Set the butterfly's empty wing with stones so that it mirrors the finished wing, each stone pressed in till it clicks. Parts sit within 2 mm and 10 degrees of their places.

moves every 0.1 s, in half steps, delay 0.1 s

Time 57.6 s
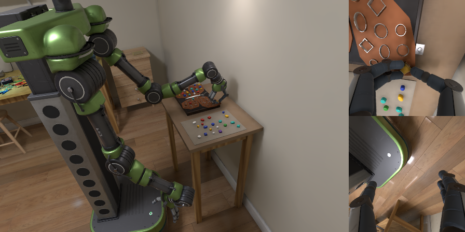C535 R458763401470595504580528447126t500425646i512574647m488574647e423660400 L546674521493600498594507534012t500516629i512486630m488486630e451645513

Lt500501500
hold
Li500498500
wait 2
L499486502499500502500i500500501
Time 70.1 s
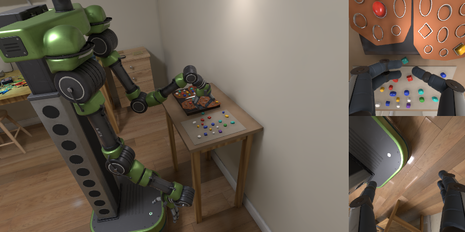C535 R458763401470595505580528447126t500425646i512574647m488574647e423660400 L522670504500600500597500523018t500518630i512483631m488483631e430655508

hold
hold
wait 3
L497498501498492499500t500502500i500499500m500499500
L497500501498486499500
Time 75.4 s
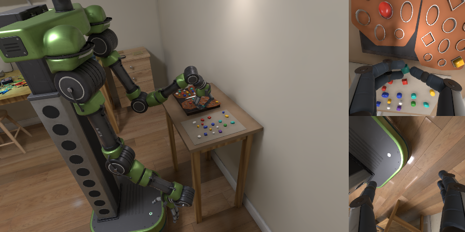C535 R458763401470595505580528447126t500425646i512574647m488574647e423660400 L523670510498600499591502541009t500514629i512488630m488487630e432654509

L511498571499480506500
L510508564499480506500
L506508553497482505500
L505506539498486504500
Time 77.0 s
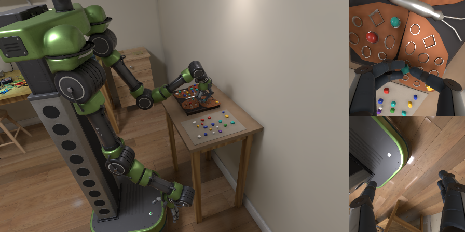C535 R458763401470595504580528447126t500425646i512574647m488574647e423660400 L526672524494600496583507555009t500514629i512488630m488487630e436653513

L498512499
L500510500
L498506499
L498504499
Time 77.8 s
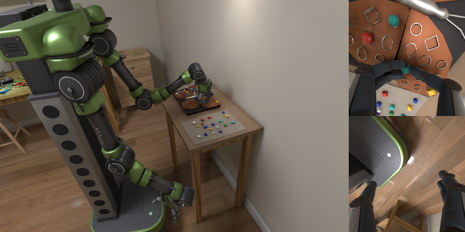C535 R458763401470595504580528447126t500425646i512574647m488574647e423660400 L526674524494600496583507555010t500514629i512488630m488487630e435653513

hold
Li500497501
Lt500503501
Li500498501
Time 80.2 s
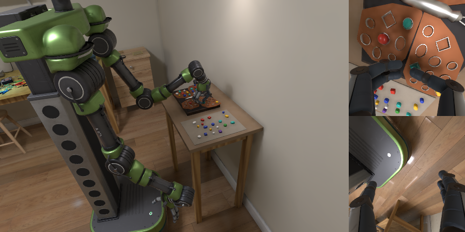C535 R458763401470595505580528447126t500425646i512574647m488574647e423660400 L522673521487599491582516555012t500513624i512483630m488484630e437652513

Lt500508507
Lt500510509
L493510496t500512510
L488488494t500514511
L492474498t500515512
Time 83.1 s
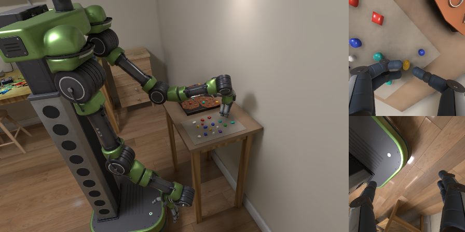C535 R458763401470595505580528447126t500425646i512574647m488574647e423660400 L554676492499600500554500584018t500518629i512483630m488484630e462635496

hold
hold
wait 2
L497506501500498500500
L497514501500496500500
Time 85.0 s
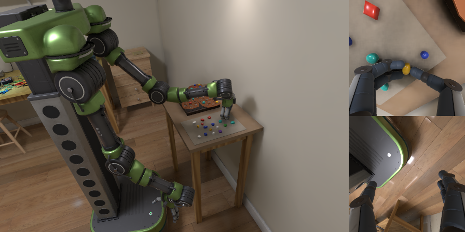C535 R458763401470595505580528447126t500425646i512574647m488574647e423660400 L555681492500600500551500586009t500514629i512488631m488488630e462635496

Lt500498499i500502499m500502499
hold
hold
L496502500
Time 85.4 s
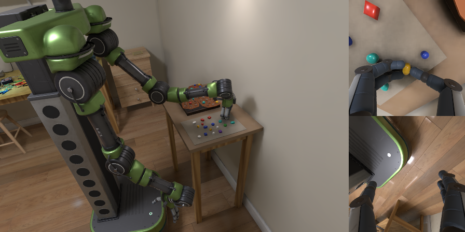C535 R458763401470595505580528447126t500425646i512574647m488574647e423660400 L555681492500600500552500586009t500514628i512488630m488488630e462635496

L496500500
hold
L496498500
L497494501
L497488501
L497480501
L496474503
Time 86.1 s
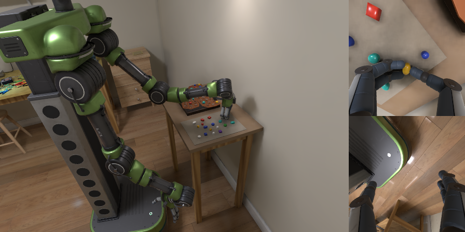C535 R458763401470595505580528447126t500425646i512574647m488574647e423660400 L554680491500600500552500586009t500514629i512488631m488488630e462635496

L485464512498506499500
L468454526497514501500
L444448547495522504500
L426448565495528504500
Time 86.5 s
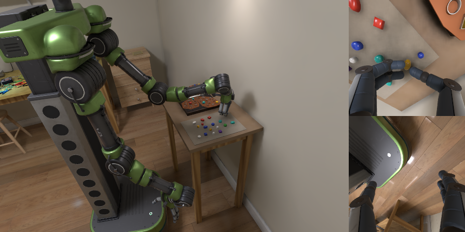C535 R458763401470595505580528447126t500425646i512574647m488574647e423660400 L552674494500600499555501583007t500513628i512489630m488489630e460637497

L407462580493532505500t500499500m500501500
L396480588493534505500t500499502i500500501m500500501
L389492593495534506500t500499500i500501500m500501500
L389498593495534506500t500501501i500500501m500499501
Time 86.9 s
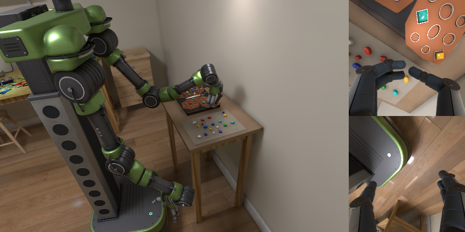C535 R458763401470595505580528447126t500425646i512574647m488574647e423660400 L537669507497600495569506572005t500512629i512489630m488490630e450645505

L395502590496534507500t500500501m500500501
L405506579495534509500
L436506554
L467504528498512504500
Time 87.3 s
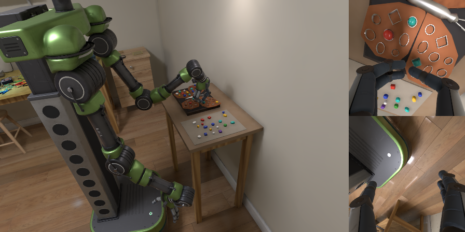C535 R458763401470595505580528447126t500425646i512574647m488574647e423660400 L520669521492599494582510557005t500512630i512489631m488489631e436653512

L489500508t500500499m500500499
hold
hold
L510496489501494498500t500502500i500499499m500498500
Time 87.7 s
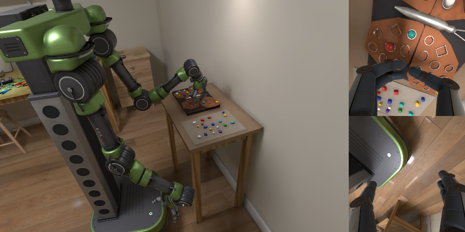C535 R458763401470595505580528447126t500425646i512574647m488574647e423660400 L517669523491599494583511554005t500512629i512489631m488490630e433654513

L524492479502488496500t500506500i500494499m500494500
L543492461502482496500
L558494449505478496500t500504500i500495500
L571498438505474496500
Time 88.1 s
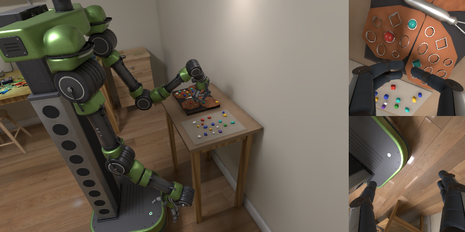C535 R458763401470595504580528447126t500425646i512574647m488574647e423660400 L523668518493600494578509561016t500517629i512484630m488484630e438652511

L582498430505474494500
L586498425505472494500
L589500424505474494500
L583510426505472494500
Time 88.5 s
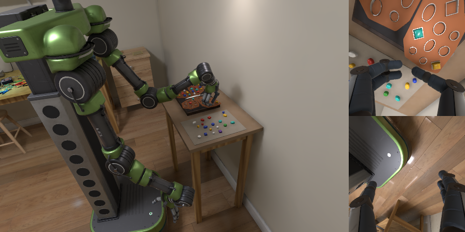C535 R458763401470595504580528447126t500425646i512574647m488574647e423660400 L536669508496600496569506572017t500518629i512483630m488484630e446648507

L575522433505474494500
L563532445505474496500
L549536458503478495500
L534530470503482495500
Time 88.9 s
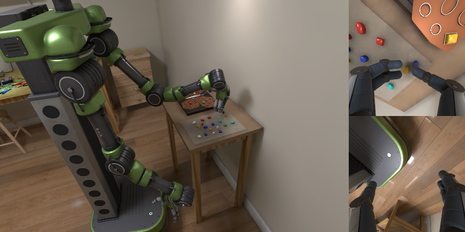C535 R458763401470595504580528447126t500425646i512574647m488574647e423660400 L548672497498600499558502582017t500518629i512483630m488484630e456640500

L521522482502486496500
L509512491
L504504497
hold
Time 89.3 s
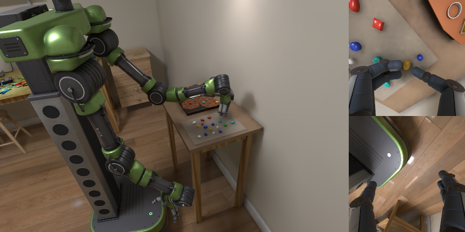C535 R458763401470595505580528447126t500425646i512574647m488574647e423660400 L552676494500600500551500586017t500518629i512483630m488484630e460637497

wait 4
L497508501
L499516502
L499524502
L499524502
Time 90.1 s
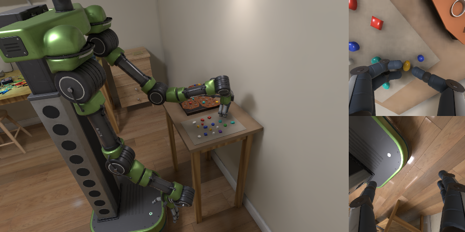C535 R458763401470595505580528447126t500425646i512574647m488574647e423660400 L552678494500600500551500586017t500518629i512483630m488484630e460637497

L497520501
L498514499
hold
L498506499
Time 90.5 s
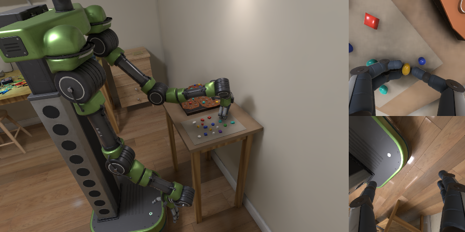C535 R458763401470595505580528447126t500425646i512574647m488574647e423660400 L552681494500600500551500586017t500517629i512483630m488484630e460637498

Lt500501501
Lt500497501i500504500m500504500
Li500505500m500505500
Lt500496501
Lt500496501i500504500m500503500
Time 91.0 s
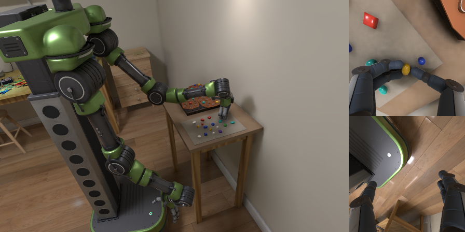C535 R458763401470595505580528447126t500425646i512574647m488574647e423660400 L553681494501600500551500586012t500515628i512486630m488486630e460637498

Lt500499500i500501499m500501499
hold
Lt500498499i500502499m500503499
hold
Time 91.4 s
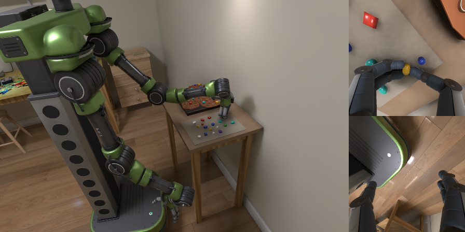C535 R458763401470595505580528447126t500425646i512574647m488574647e423660400 L553681494501600500551500586009t500514628i512488630m488488630e460637497

hold
L496502500m500502499
hold
L496500500
hold
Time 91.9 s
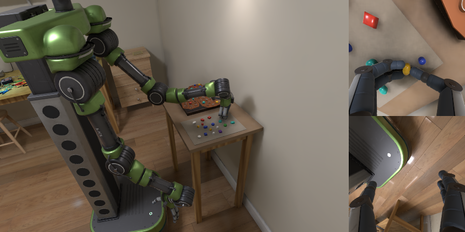C535 R458763401470595505580528447126t500425646i512574647m488574647e423660400 L553681494500600500551500586009t500514628i512488630m488488630e460637497

L496494500
L498488499
L498480499
L496474503500502500500
L485464512499508502500
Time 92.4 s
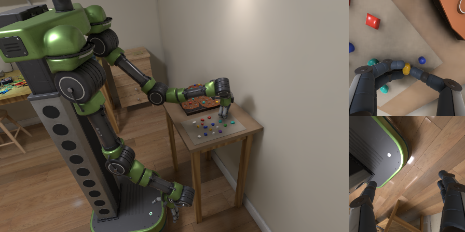C535 R458763401470595505580528447126t500425646i512574647m488574647e423660400 L552680493500600500551500586009t500514629i512488630m488488631e460637497

L468456526497514501500
L447448545496524503500
L428448560494530503500
L412462574493534505500
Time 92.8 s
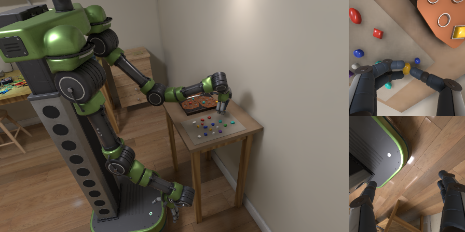C535 R458763401470595505580528447126t500425646i512574647m488574647e423660400 L549673497500600499557501582009t500514629i512488630m488488631e457640500

L400478583495536506500
L393492589495538506500
L393498589494538508500
L399502585494536508500
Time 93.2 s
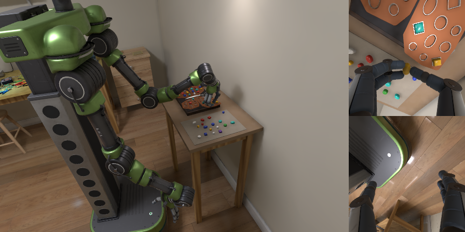C535 R458763401470595505580528447126t500425646i512574647m488574647e423660400 L533669510496600496573506569009t500514629i512488630m488488631e445649507

L408506576495536509500
L424510564496534507500
L440510550497532505500
L457508534497526505500
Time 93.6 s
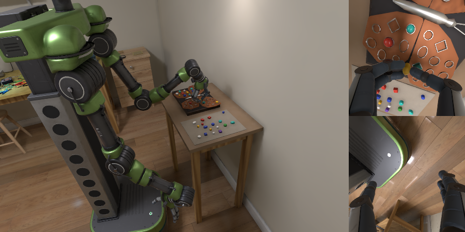C535 R458763401470595505580528447126t500425646i512574647m488574647e423660400 L518669523491599494585511552009t500514629i512488630m488488631e433654513

L471506521500518504500
L485502512500510504500
L493502505
hold
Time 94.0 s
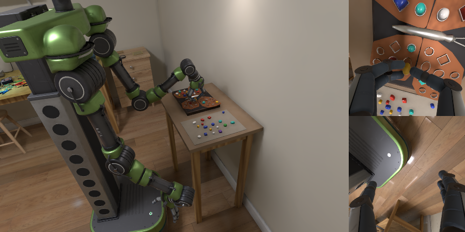C535 R458763401470595504580528447126t500425646i512574647m488574647e423660400 L512671528487599495590514540009t500514629i512488630m488488631e429656515

hold
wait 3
L497504501499500497500
L496510500
L496514500
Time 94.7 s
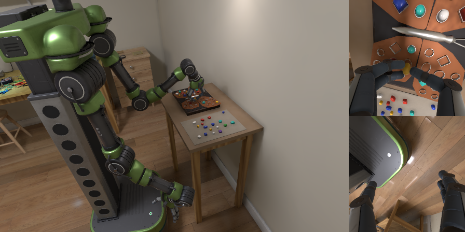C535 R458763401470595504580528447126t500425646i512574647m488574647e423660400 L512671528487599494590514540009t500514629i512488630m488488631e428656515

L496514498
L498512499
L498510499
hold
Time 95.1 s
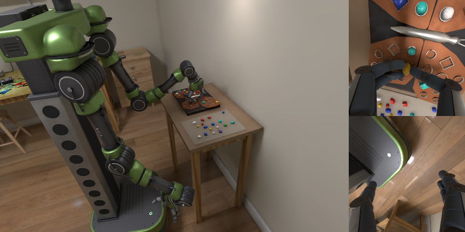C535 R458763401470595504580528447126t500425646i512574647m488574647e423660400 L512674528488599494591514540009t500514629i512488630m488488631e427656515

Lt500499500i500501500
Lm500501500
Lt500501500i500499500m500499500
Lt500502500i500498500m500498500
